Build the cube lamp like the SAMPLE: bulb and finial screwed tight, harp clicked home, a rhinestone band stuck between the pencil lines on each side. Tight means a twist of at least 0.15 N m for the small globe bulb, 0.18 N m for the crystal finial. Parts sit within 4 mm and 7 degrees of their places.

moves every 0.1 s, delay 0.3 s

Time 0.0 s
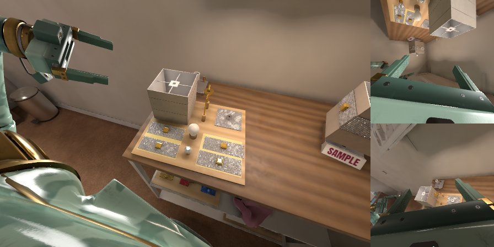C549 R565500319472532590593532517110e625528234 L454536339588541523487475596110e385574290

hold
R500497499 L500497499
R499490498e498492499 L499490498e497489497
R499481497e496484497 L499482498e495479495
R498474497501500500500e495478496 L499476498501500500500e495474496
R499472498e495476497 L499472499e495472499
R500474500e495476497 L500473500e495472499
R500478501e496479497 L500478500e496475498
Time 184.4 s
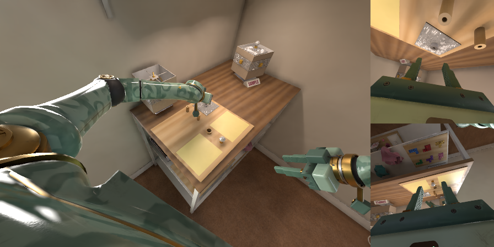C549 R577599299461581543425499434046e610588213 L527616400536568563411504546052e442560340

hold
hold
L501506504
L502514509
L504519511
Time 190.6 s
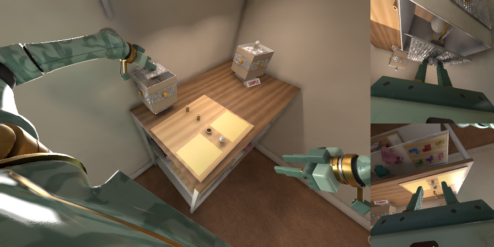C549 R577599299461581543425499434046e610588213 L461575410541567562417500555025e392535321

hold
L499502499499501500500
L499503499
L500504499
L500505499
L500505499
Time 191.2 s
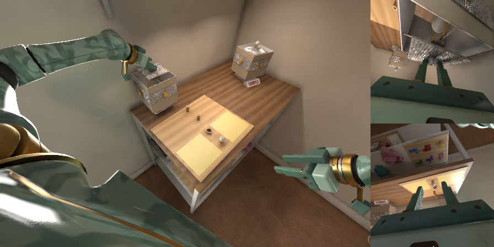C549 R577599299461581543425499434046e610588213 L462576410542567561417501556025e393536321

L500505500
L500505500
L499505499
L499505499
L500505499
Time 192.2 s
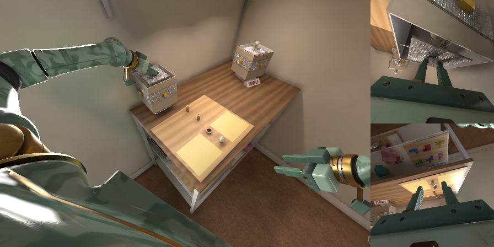C549 R577599299461581543425499434046e610588213 L462582410542567561417501556025e393537322

L500502500
hold
L500501499
L500501499
L499502499
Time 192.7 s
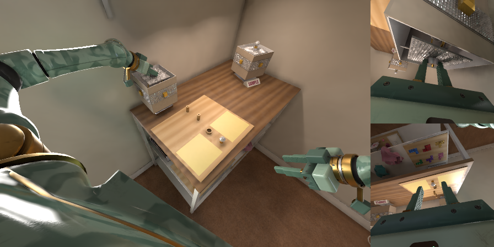C549 R577599299461581543425499434046e610588213 L462583410542567561417501556025e393537322

L499502500
L500502500
L500503499
L500500500
hold
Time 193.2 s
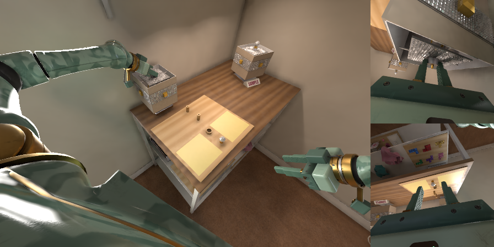C549 R577599300461581543425500434046e610588213 L461584410542567561417501556025e393537322

L500500500
hold
hold
hold
L500500499499500500527
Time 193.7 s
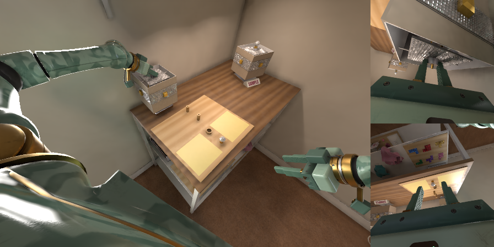C549 R577599299461581543425499434046e610588213 L462584410542567561417501556025e393537322

hold
hold
hold
L500499500
hold
hold
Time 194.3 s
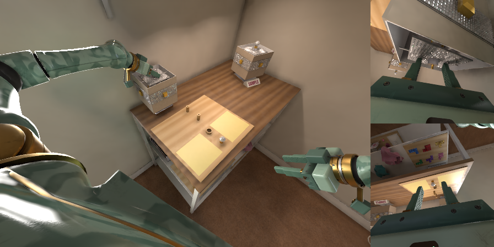C549 R577599299461581543425499434046e610588213 L462584410542568561417501556052e393537322

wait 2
L497488496
L495477491
L496470487499496499500
L502472484498492497500
L513482483496485495500
L522493482493479494500
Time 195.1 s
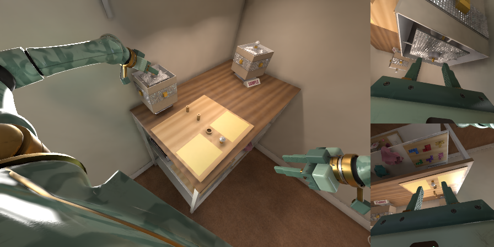C549 R577599299461581543425499434046e610588213 L460578407542568561417501555052e391536320

L528500482492476493500
L529503481492475492500
L529506480492474492500
L528509480492474492500
L529514479492474492500
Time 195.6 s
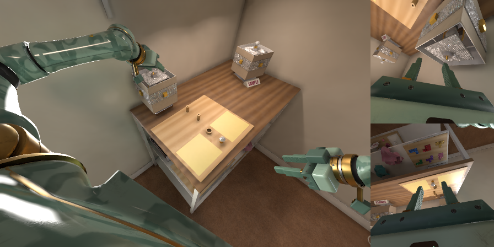C549 R577599299461581543425499434046e610588213 L470572398528571565404515524052e393535322

L530517478492474492500e538501524
L529519479492474492500e540500522
L529520479491474492500
L529521477491474492500
L530521477492474492500
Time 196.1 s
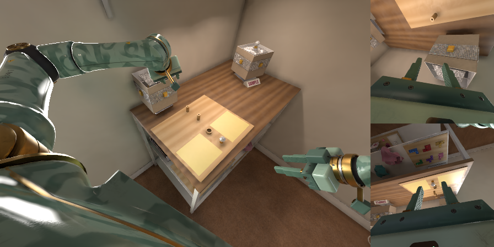C549 R577599299461581543425499434046e610588213 L486579387508578562408530475052e410537334

L530521477492474492500
L530520477491474492500
L530520477491475492500
L531520476492475492500
L531520476492475492500
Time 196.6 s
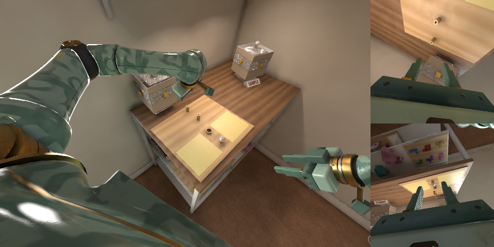C549 R577599299461582543425499434046e610588213 L502591375493587549436534431052e432538343

L531520476491474492500
L531520477491474491500
L531520477492475491500
L531519476492475492500
L532518476492475492500
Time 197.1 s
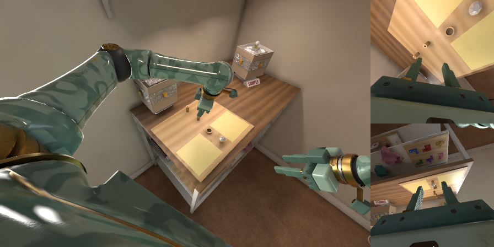C549 R577599299461581543425500434046e610588213 L519602363487595529480526406052e453541345

L533518476492475492500
L532517477492476492500
L528515481493479493500
L523512484494482494500
L516508488496487495500
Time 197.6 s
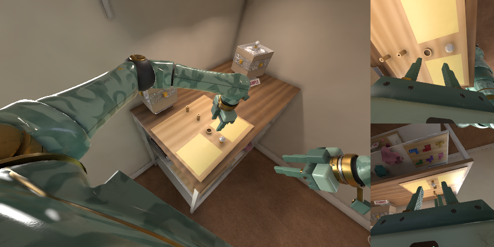C549 R577599299461581543425499434046e610588213 L537612351492599510529511405052e469546341

L510505492498492497500
L505502496499496498500
hold
hold
hold
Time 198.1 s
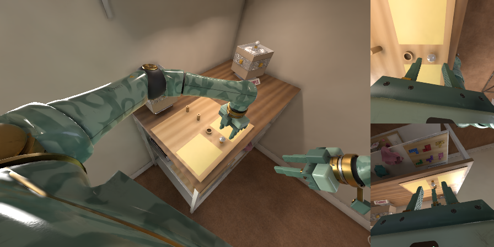C549 R577599299461581543425499434046e610588213 L547618344499600500553500415052e476551338

hold
L498509500
L496518499
L496522499
L497522499
L498520499
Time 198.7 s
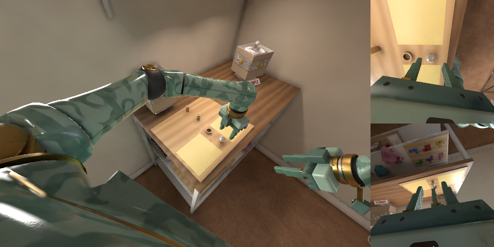C549 R577599299461581543425499434046e610588213 L546619345500600500553500415052e476552338

L498517500
L499514499
L500511499
L500506499
hold
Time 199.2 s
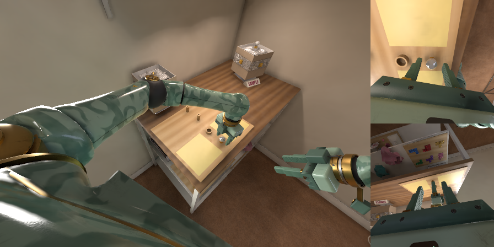C549 R577599299461581543425499434046e610588213 L545630344500600500553500415052e476558336

hold
L500499500500500499460
L500499500500500500460
L500499500500500500463
hold
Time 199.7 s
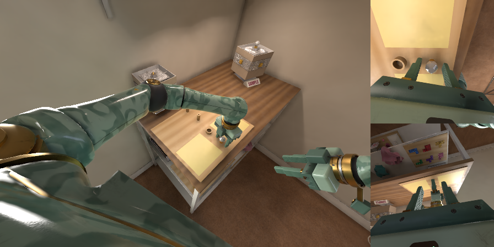C549 R577599299461581543425499434046e610588213 L545634344500600500553500415052e476560335

hold
hold
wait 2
L499488500
L498476502500499500500
L494469507500494500500
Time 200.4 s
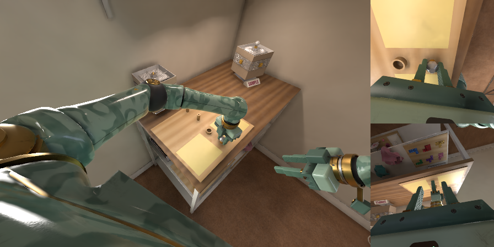C549 R577599299461581543425499434046e610588213 L545634344500600500553500415026e476560335

L488468513500489500500
L481467521499482500500
L474468529499476501500
L471469532500473501500
L471469533500471500500
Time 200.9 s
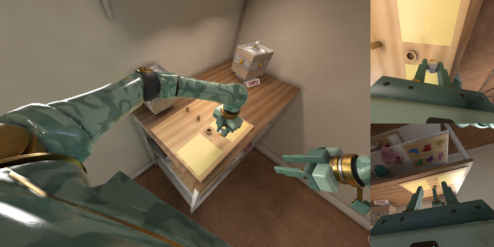C549 R577599299461581543425499434046e610588213 L541620348501600500563500422026e472553339

L471468534500471500500
L471468534500471501500
L470468534501471501500
L471468533501472501500
L471467534500472500500
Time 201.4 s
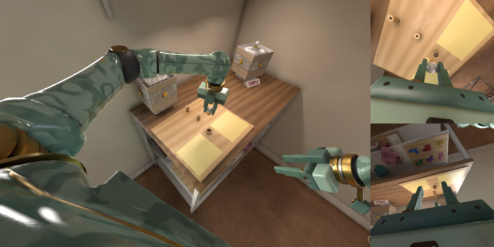C549 R577599299461581543425499434046e610588213 L526603366501600500593499464026e459542344

L471467534500472500500
L471468533501471501500
L470469533501471501500
L472472529500473500500
L473477525500475500500
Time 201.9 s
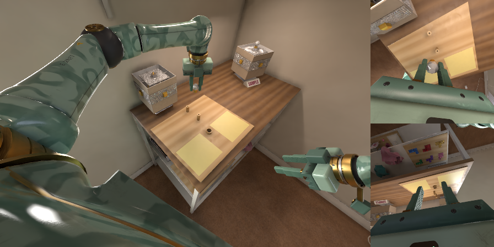C549 R577599299461581543425499434046e610588213 L510585384501600500599499516026e450531345

L475484520501478501500
L478488515501481501500
L480492511501482501500
L480495509501483500500
L480497507500483500500
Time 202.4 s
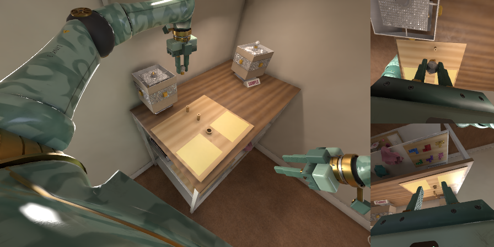C549 R577599299461581543425499434046e610588213 L495574397500600500580500559026e447523344

L479498506500483500500
L479499506500483500500
L480499506501483500500
L480499506501483501500e491495498
L479499505500483501500
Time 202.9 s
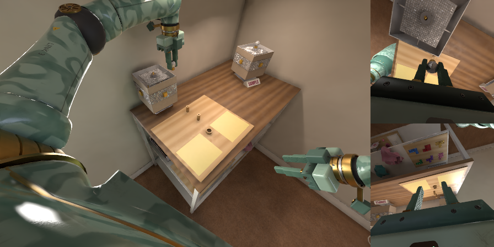C549 R577599299461581543425499434046e610588213 L485572402500600500557500582026e443522344

L479498505500483500500
L479498506500483500500
L479498506500483500500
L480499506501483500500
L480499506501483500500
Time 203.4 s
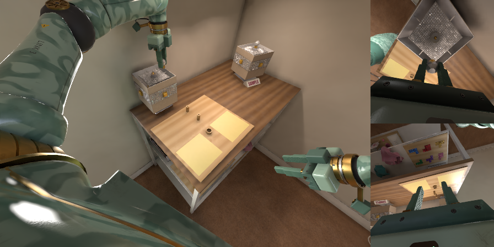C549 R577599299461581543425499434046e610588213 L473571405500600500528500596026e437520343

L480499505500483500500
L484499504500487500500
L489499503500491501500
L495499501
L499499500
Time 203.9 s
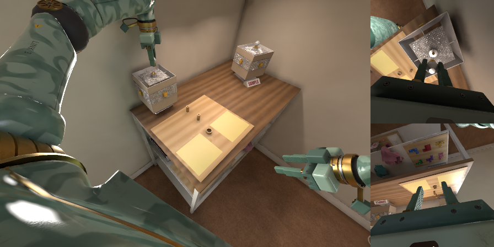C549 R577599299461581543425499434046e610588213 L463571408501600500497500600026e434520342

hold
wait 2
L500501499
L500502499
L500503499501500499500
L500504499
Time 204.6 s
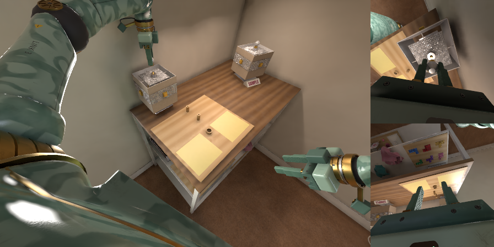C549 R577599299461581543425499434046e610588213 L461571409500600500492500600026e434520342

L500504498
L500505498
L500505499
L500505499
L500505499
